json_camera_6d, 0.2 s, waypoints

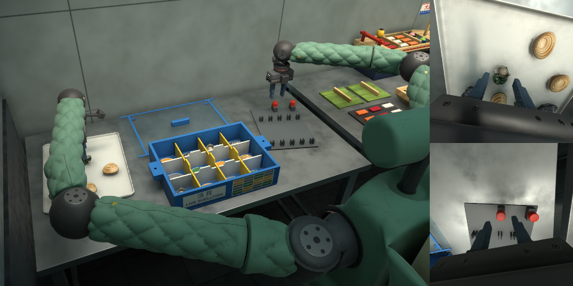R 278 -218 1665, -4 79 61, 91 -22 34, 44. L -478 28 1350, -3 79 61, 29 59 -75, 51. Base. Camera 929, 4 -79 -61
{"right": {"position": [0.278, -0.218, 1.665], "rotation": [-0.408, -0.572, 0.711, 0.912, -0.225, 0.342], "gripper": 0.044}, "left": {"position": [-0.478, 0.028, 1.350], "rotation": [0.955, -0.153, 0.252, 0.293, 0.592, -0.751], "gripper": 0.051}, "base": [0.000, 0.000, 0.000]}

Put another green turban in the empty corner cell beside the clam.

{"right": {"position": [0.278, -0.218, 1.665], "rotation": [-0.408, -0.572, 0.712, 0.912, -0.225, 0.343], "gripper": 0.044}, "left": {"position": [-0.480, 0.047, 1.363], "rotation": [0.953, -0.159, 0.258, 0.302, 0.590, -0.749], "gripper": 0.048}, "base": [0.000, 0.000, 0.000]}
